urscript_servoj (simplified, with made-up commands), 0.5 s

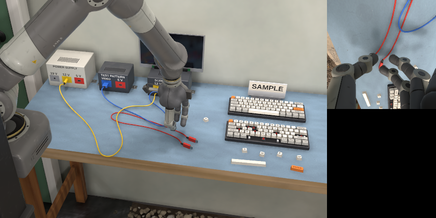R joints 64 41 21 107 -29 35 -38, 445 -399 900, 11 -3 -99, 99 -6 11, 23, tips 0 -19 176, 30 121 160, 0 27 178, -30 6 176. Torso joints 814. Camera -733 -653 1822, 79 20 -58, 24 -97 0
servoj([1.1195, 0.7110, 0.3585, 1.8613, -0.4994, 0.6174, -0.6604])
rq_move(217)
set_thumb([0.000, -0.019, 0.176])
set_index([0.030, 0.121, 0.160])
set_middle([0.000, 0.027, 0.178])
set_ring([-0.030, 0.006, 0.176])
set_torso([0.814])

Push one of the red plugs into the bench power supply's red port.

servoj([1.1224, 0.7966, 0.2727, 1.6725, -0.5053, 0.8244, -0.5708])
set_ring([-0.030, 0.006, 0.175])
